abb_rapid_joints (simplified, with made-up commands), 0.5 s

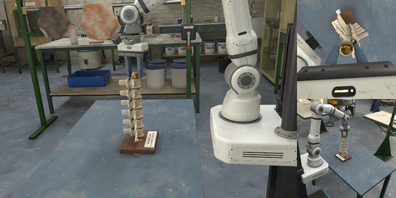R joints -5 4 115 0 61 117, 467 38 303, 0 0 -100, 93 -37 0, 40. Torso joints 525. Base. Camera 245 1035 557, 16 -93 -33, -99 -15 -6
MoveAbsJ [-5.3,4.3,114.9,-0.1,61.0,117.3], v10, fine, tool0;
g_MoveTo 40.0;
Set_torso [525.2];
Set_base [0.0,0.0,0.0];

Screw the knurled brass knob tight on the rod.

MoveAbsJ [-5.2,4.3,114.8,0.2,61.1,48.6], v10, fine, tool0;
Set_base [-0.1,0.0,0.0];
